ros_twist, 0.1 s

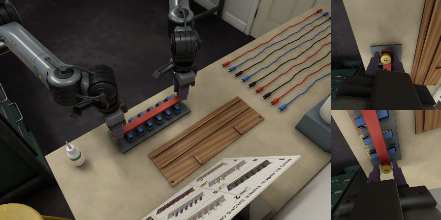R 316 -120 70, 1 0 -100, 100 6 1, 34. L 278 133 70, -1 0 -100, 99 -11 -1, 34. Base. Camera 747 -177 710, -53 28 -80, 47 88 0

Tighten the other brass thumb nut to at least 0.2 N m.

right_twist: {linear: {x: 0.001, y: 0.003, z: 0.003}, angular: {x: 0.09, y: 0.01, z: 2.14}}
right_gripper: {position: 0.034}
left_twist: {linear: {x: 0.002, y: 0.006, z: -0.005}, angular: {x: 0.03, y: -0.05, z: 1.99}}
left_gripper: {position: 0.034}
cmd_vel: {linear: {x: 0.000, y: 0.000}, angular: {z: 0.00}}
